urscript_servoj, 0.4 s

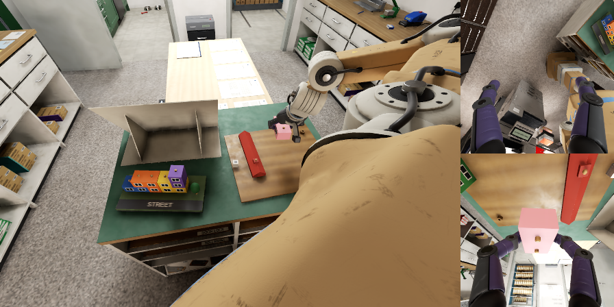R joints 75 101 -98 127 -58 -39 67, 255 -583 169, 33 -38 -87, 75 67 -1, 42, tips 0 -29 145, 0 29 146. L joints 149 0 146 44 -43 115 -161, 382 425 629, 0 0 -100, 0 -100 0, 126, tips 0 75 146, 0 -74 147. Torso joints 657. Base. Head -50 51. Camera 63 -60 661, 40 -48 -78, -76 -65 0
servoj([1.3109, 1.7691, -1.7102, 2.2177, -1.0183, -0.6884, 1.1623]) # right
rq_move(170) # right
set_thumb([0.000, -0.029, 0.145]) # right
set_index([0.000, 0.029, 0.146]) # right
servoj([2.6006, 0.0069, 2.5396, 0.7764, -0.7547, 2.0073, -2.8104]) # left
rq_move(0) # left
set_thumb([0.000, 0.075, 0.146]) # left
set_index([0.000, -0.074, 0.147]) # left
set_torso([0.657])
set_base([0.000, 0.000, 0.0000])
set_head([-0.8696, 0.8893])

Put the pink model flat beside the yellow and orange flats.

servoj([1.3306, 1.7349, -1.6256, 2.3374, -1.0600, -0.6397, 1.0185]) # right
rq_move(200) # right
set_thumb([0.000, -0.012, 0.141]) # right
set_index([0.000, 0.004, 0.138]) # right
set_base([0.000, 0.000, -0.0003])
